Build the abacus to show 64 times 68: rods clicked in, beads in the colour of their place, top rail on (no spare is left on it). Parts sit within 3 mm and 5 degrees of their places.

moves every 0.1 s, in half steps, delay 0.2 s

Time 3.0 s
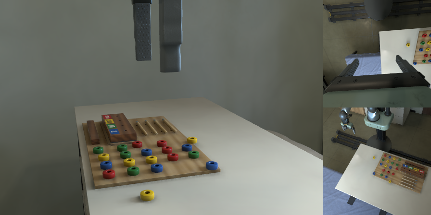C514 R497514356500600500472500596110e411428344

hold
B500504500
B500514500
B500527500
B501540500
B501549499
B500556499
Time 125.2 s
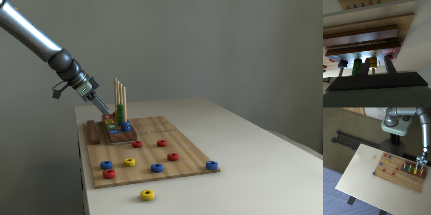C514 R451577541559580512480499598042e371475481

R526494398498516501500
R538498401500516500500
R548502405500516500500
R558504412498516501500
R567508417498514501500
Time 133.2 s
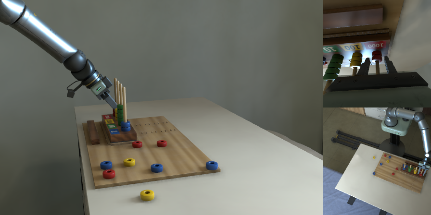C514 R460579556558580516473500596043e382483485

hold
R489496496
R476490489500498500500
R461484471500490500500
R458484448500482500500
R465486428500472500500
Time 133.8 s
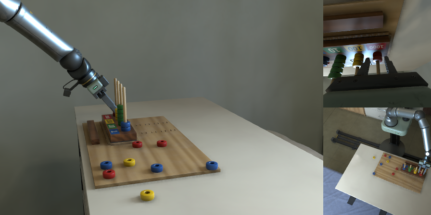C514 R456577554558580517472500596043e380480484

R474490415500464500500
R486494408500460500500
R497496408500458500500
R512500408498458501500
R524502409498456501500e561460459
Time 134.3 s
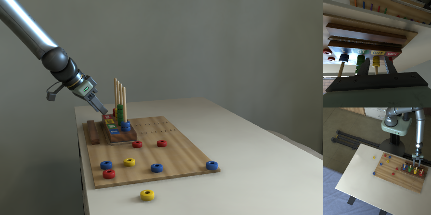C514 R449574530548579537439500580043e375459470

R536506417500456500500
R547510423500456500500
R560514433500456500500
R569518442501454502500
R575524452499454503500e604532488
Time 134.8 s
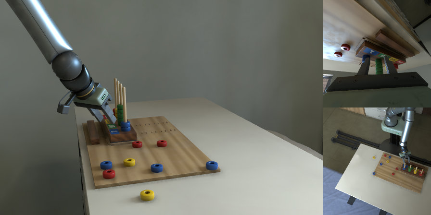C514 R459575509531579552414501551043e391453462

R579526461498456501500e592544497
R567530473500462500500e580548503
R550528480500472500500
R528522490500484500500
R512512497500494500500
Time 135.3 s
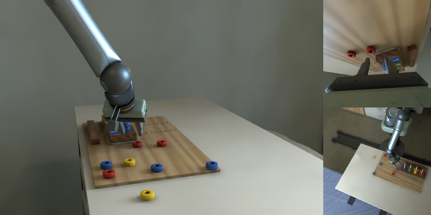C514 R478583498508580560401500513043e418462459

R504506500
hold
hold
hold
R500508500500500500496
R500518500500500500493
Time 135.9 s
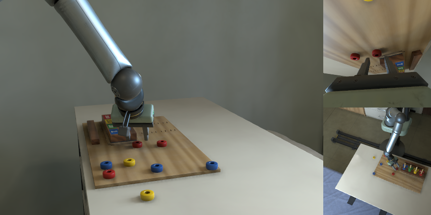C514 R480585498505580560400500508043e423466460

R499522503
R499520503
R500512500
hold
hold
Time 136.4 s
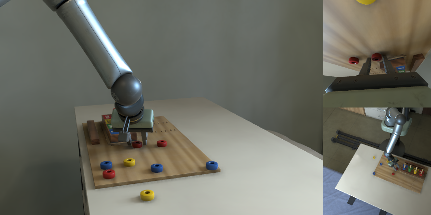C514 R480590498505580560400500508036e425469461

R500500500500500500464
hold
hold
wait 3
R498490501
R494478502500504500500
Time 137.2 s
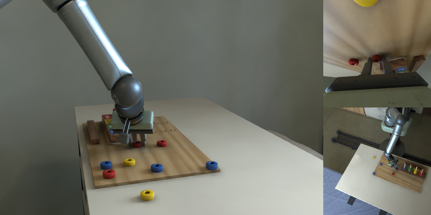C514 R480590498505580560400500508028e425469461

R479464507500516500500
R461454515500530500500
R445450524500542500500e413440494
R438448533500552500500e397442494
R441444541499554498500e399444487
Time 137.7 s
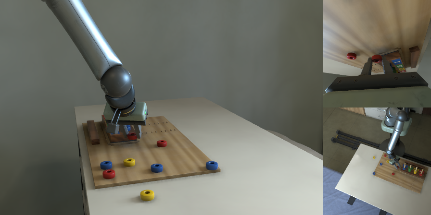C514 R474581500515580559403500525028e412458459

R449438544500552500500e407450481
R461434552498550501500
R471430558498548501500
R482432564500544500500
R493434570500542500500
